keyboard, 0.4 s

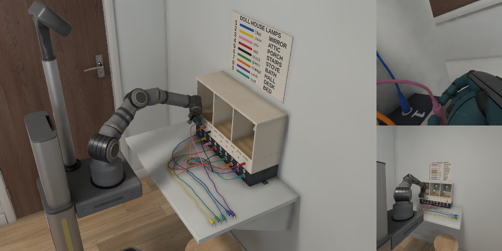R 56 1091 1721, 46 88 13, -54 17 82, 8, tips 15 25 90, 15 55 91, 6 36 61. Base. Camera 1189, 0 54 84, 100 0 0

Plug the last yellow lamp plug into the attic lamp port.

> a9 r26 s22 i1 e3 l1
